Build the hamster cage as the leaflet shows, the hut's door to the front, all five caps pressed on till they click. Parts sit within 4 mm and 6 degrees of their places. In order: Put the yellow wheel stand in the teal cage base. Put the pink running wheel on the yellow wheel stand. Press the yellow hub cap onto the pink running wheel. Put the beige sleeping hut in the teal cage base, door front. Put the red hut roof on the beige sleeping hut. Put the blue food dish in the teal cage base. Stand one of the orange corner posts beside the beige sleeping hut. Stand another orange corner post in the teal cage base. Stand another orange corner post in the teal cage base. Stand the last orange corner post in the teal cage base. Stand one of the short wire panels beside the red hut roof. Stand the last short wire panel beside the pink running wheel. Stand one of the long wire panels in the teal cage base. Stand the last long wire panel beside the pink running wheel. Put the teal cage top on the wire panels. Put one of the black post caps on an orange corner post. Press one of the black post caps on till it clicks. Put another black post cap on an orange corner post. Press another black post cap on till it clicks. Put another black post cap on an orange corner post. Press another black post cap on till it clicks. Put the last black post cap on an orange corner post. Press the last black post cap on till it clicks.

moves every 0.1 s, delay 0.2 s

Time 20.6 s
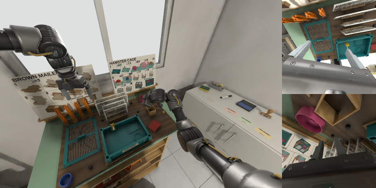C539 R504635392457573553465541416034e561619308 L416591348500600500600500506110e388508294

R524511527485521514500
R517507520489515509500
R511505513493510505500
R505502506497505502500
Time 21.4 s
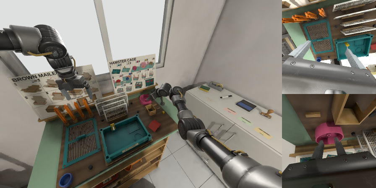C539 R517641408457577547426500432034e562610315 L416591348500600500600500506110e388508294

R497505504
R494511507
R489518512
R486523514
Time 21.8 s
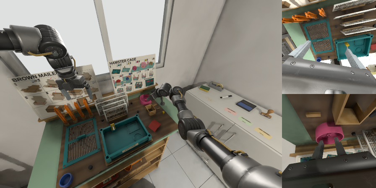C539 R517642409457577547426500432034e562610316 L416591348500600500600500506110e388508294

R486524515
R489520513
R492514509
R494510506
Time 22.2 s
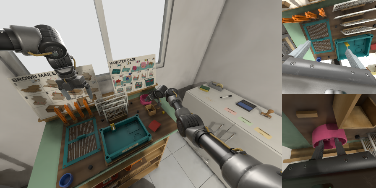C539 R512650414457577547426500432034e559605318 L416591348500600500600500506110e388508294

hold
hold
hold
R500500500500500500466
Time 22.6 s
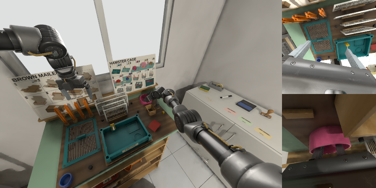C539 R510654417457577547426500432034e557601320 L416591348500600500600500506110e388508294

hold
hold
hold
hold
hold
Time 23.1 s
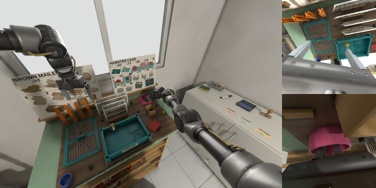C539 R510654417457577547426500432017e557601320 L416591348500600500600500506110e388508294

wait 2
R500491499
R498480496501498499500
R494466488504492496500
R489459478508485493500
R484454470511479490500
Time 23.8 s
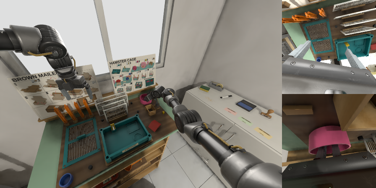C539 R510651416457577547427501432017e557601320 L416591348500600500600500506110e388508294

R482455465513476488500
R480457463514475487500
R479462462513475488500
R482471468511480490500
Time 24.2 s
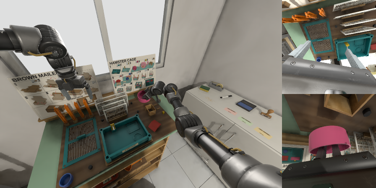C539 R504635406455576547445519418017e558606317 L416591348500600500600500506110e388508294

R487480476508485493500
R489485482507489494500e505493505
R490487483506489495500e524484511
R490488480506488494500e531480513
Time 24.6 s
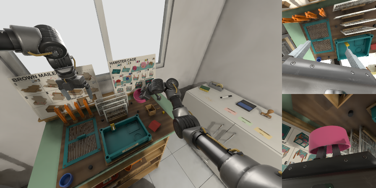C539 R498623394453575547472538412017e556607317 L416591348500600500600500506110e388508294

R486486470508483492500e533477513
R479483458512478490500e528475513
R474485450515475488500e523473512
R473490447515475487500e516473511
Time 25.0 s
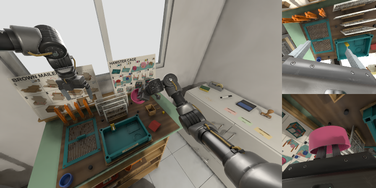C539 R494618386452574547490548413017e564601321 L416591348500600500600500506110e388508294

R472494447515475487500e509471511
R472497447515476488500e504467512
R472499446515476488500e497464512
R472499445515476488500e489458512
